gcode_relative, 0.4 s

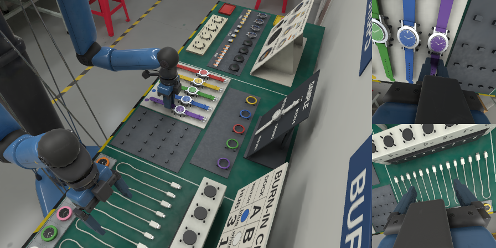R 527 -227 191, 39 0 -92, -2 -100 0, 94. L 381 275 30, 0 0 -100, 7 -100 0, 19. Camera 796 -383 858, -29 56 -78, 88 48 2

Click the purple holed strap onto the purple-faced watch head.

T2 G91 G1 X0.2 Y0.2 Z-3.3 A0.0 B0.0 C0.0 S0.0
